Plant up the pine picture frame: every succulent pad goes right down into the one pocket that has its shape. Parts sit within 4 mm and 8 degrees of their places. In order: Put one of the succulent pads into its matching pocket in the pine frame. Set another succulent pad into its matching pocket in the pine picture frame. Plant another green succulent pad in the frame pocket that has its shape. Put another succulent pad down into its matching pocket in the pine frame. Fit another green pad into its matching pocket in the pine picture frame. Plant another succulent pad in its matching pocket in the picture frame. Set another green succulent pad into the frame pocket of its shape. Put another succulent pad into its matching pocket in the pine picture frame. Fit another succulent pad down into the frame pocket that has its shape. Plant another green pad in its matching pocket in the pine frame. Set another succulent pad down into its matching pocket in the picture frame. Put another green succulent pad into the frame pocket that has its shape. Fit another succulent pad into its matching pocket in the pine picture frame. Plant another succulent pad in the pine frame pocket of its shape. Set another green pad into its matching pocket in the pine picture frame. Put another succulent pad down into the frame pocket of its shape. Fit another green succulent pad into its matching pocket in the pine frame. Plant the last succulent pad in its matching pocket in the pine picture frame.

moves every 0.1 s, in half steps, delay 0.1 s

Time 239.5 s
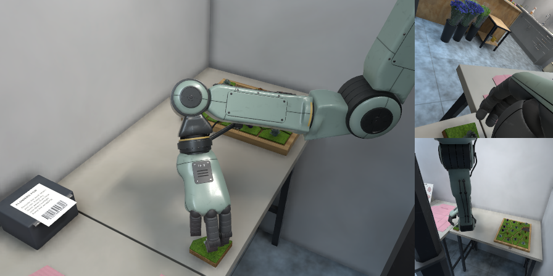C536 R505649376500600500522500402040t520527649i531585650m508586650r486549580e579595407

R500510500
R498520499
R498530499
R500534500
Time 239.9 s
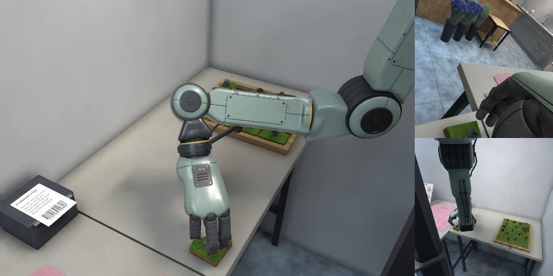C536 R505653376500600500522500402040t520527649i531585650m508586650r486549580e579595407

R500530500
R500520500
R500510500
hold
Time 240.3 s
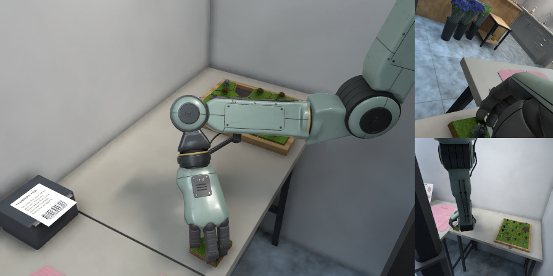C536 R505658376500600500522500402040t520527649i531585650m508586650r486549580e579595407

hold
Rt500503500i500498500m500498500
Rt500506500i500495500m500495500
Rt500506500i500495500m500495500
Rt500505500i500495500m500495500
Rt500505500i500495500m500495500
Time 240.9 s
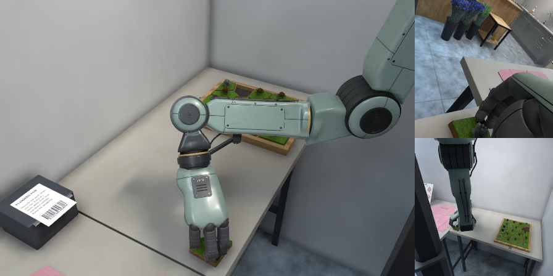C536 R505658376500600500522500402029t520532649i531580650m508581650r486549580e579595407

Rt500500499i500499500m500495500
Rt500503499i500498499m500499499
Rt500507498i499497499m500499499r500500498
Rt500509498i499496499m500499499r500500496
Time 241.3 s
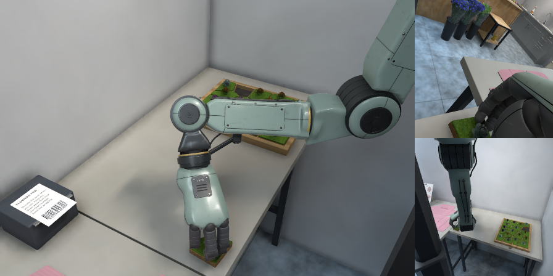C536 R505658376500600500522500402027t520532649i531579650m508578650r486549580e579595407

R502492501m500498499
R502480501t501507499m500497499r500500496
R499466502t501506499r500500497
R499456504500502500500r500500497
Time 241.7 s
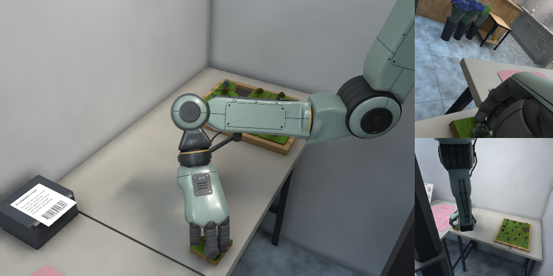C536 R505655376500600500522500402025t519534649i531579650m508578650r486549575e579595407

R502450515500508500500r500501497
R506452531500514500500
R510464557500526500500r500501497
R515476584500540500500
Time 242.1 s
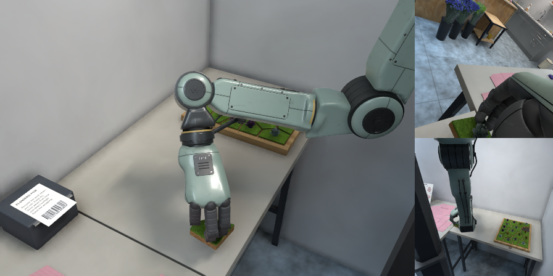C536 R506644381499600500514500401025t519534649i531579650m508578650r486550571e583596409

R520488604501552498500
R521498613501562498500
R520502616500568500500
R521502619502570501500
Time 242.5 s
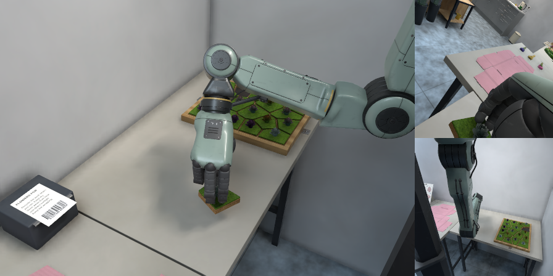C536 R511642408500600499465499406025t519534649i531579650m508578650r486550569e596598409

R523502621502574499500
R522502623502580499500
R521500621504584499500
R520500616504584499500
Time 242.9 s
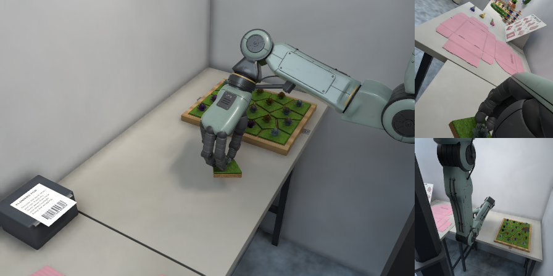C536 R515642431500600498423499436025t519534649i531579650m508578650r486550569e605598405

R519502612502584499500
R520502610502584499500
R518502608504584499500
R518500603504584499500
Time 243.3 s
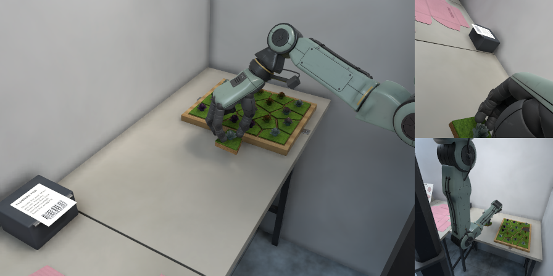C536 R519642455500600498400500495025t519534649i531579650m508578650r486550569e608597400

R516500596502582499500
R515500590502578499500
R514500586504574499500
R512500579504572499500
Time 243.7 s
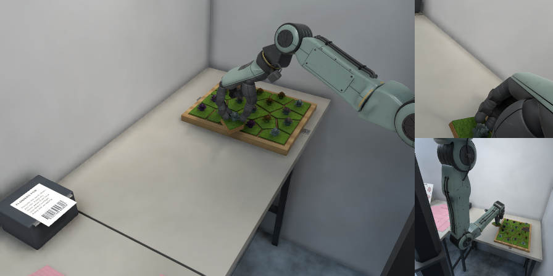C536 R523642476500600498415501553025t519534649i531579650m508578650r486550569e607597401

R511500576502572499500
R512500574502570499500
R510500572502570499500
R512500574502572499500
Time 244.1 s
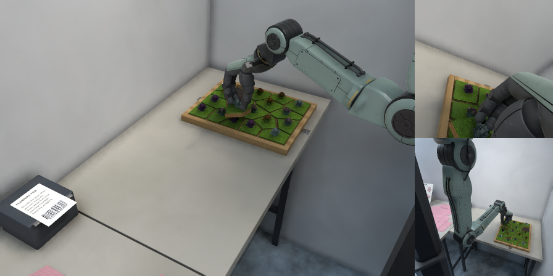C536 R526642493499600499455501589025t519534649i531579650m508578650r486550569e601598407

R511500576503574497500
R510500578503578497500
R510500578502582499500
R510500578501584498500
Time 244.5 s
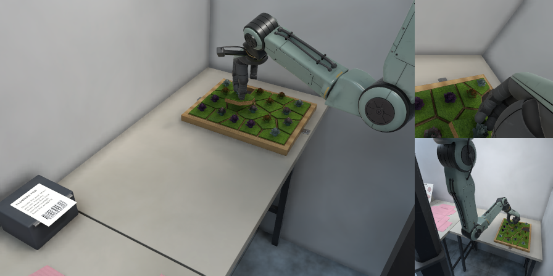C536 R529642509499600499511501599025t519534649i531579650m508578650r486550569e588596420

R512500579501584498500
R512498574501578498500
R510498565501572498500
R508498559501566496500
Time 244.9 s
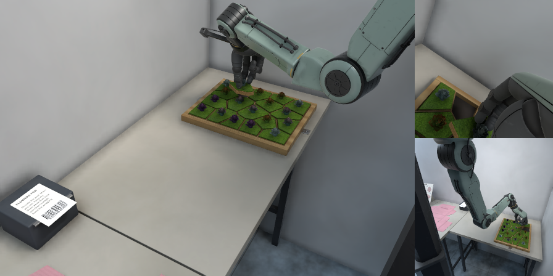C536 R532643526499600499566501575025t519534649i531579650m508578650r486550569e572588439

R508498550501558498500
R507496546501552498500
R506502537501542498500
R505510526500530500500
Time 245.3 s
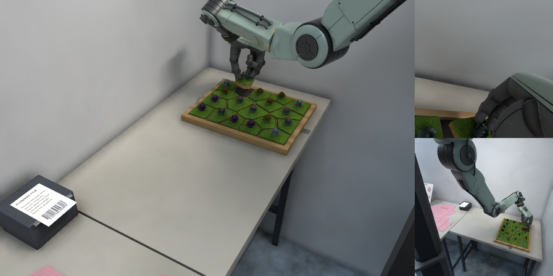C536 R534643537500600500593500537025t519534649i531579650m508578650r486550569e561576456

R502520513500516500500
R501526504500506500500
R500528500
R500522500
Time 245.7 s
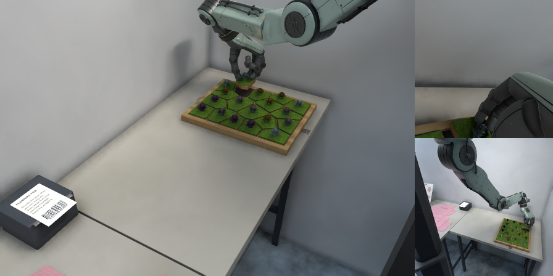C536 R534648539500600500596500529025t519534649i531579650m508578650r486550569e558571461

R500512500
R500504500
hold
hold
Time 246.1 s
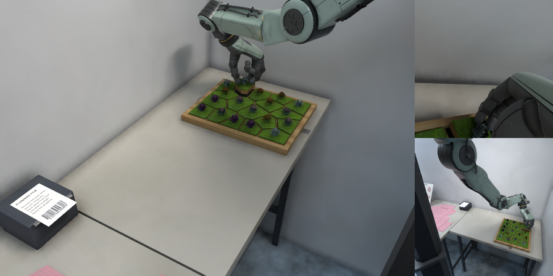C536 R534650539500600500596500529025t519534649i531579650m508578650r486550569e558571461

R500500500
R500502500
R498504499
R499508498
R501510498
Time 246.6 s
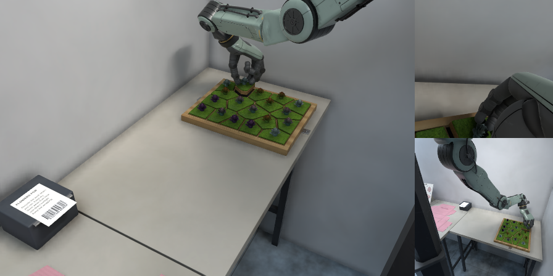C536 R534651539500600500596500529025t519534649i531579650m508578650r486550569e558571461

R500512500
R499510502
R500510500
R500512500
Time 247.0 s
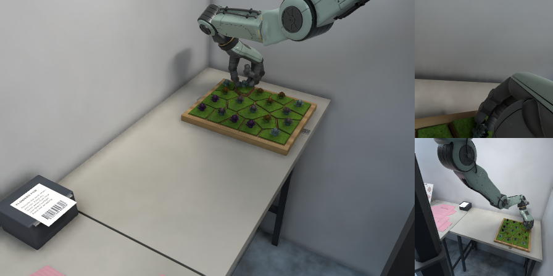C536 R534654539500600500596500529025t519534649i531579650m508578650r486550569e557570462

R501512498
R500510500
R500508500
hold
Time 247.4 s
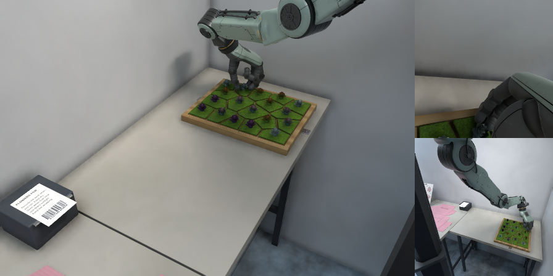C536 R534656539500600500596500529025t519534649i531579650m508578650r486550569e556568463

hold
Rt501505499i500497499m500498499r500501500
Rt500502500i500499500m500499500r500501500
Rt500499500i500501500m500501500r500499500
Rr500499500
Rt500499500i500501500m500501500
Rt500498500i500501500m500501500
Rt500496500i500504500m500503500
Rt500492500i500507500m500506500r500499503
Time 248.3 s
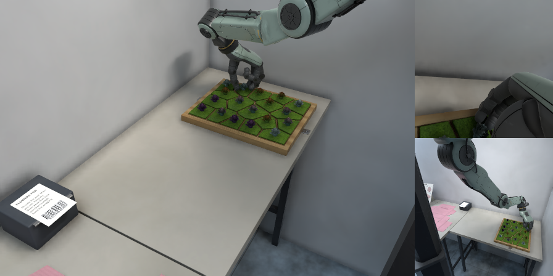C536 R534656539500600500596500529030t519532649i531581650m508581650r486550569e556569463

Rt500494500i500508500r500499506
Rt500497500i500507500r500499507
R502500501m500502500r500500506
R500490500r500500504
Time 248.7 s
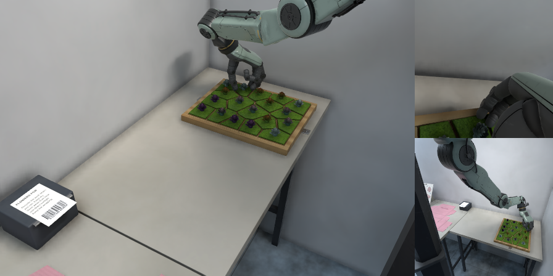C536 R534656539500600500596500529042t519526649i531589650m508586650r486549577e556569463

R500478500i500499500
R498464499i500497500m500499500
R499458496t500501500m500499500r500500501
R495462488i500498500
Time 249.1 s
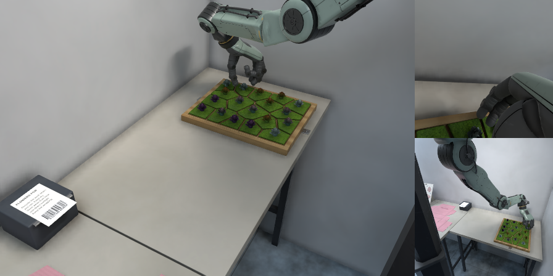C536 R534649539500600500596500529041t519526649i531587650m508586650r486549579e558572460

R489472480
R489488480
R492496485
hold
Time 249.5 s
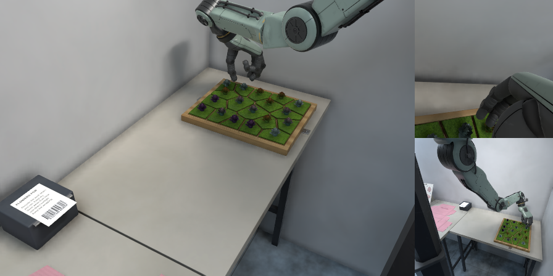C536 R532645535500600500596500529040t519527649i531586650m508586650r486549580e559574457

hold
hold
R497494495500498500500t500496500i500504500m500504500
R493484490500494500500t500492500i500507500m500508500
